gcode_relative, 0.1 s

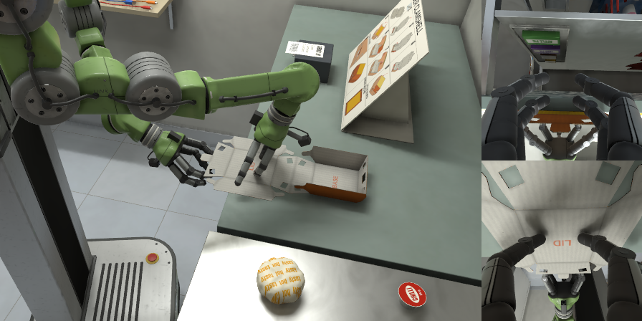R 459 -37 873, -32 11 -94, -31 -95 0, 43, tips 19 -29 147, 18 30 147, -18 99 132, -18 -99 132. L 346 -1 805, 82 -27 -50, 31 95 -1, 34, tips 18 25 146, 18 -25 147, -18 -25 147, -18 25 147. Base. Camera 342 -836 1616, 8 73 -68, 100 -8 3

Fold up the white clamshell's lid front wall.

T1 G91 G1 X-0.1 Y0.2 Z-1.7 A0.0 B0.0 C0.0 S42.9
T2 G91 G1 X6.6 Y-2.5 Z4.9 A0.0 B0.0 C0.0 S33.9
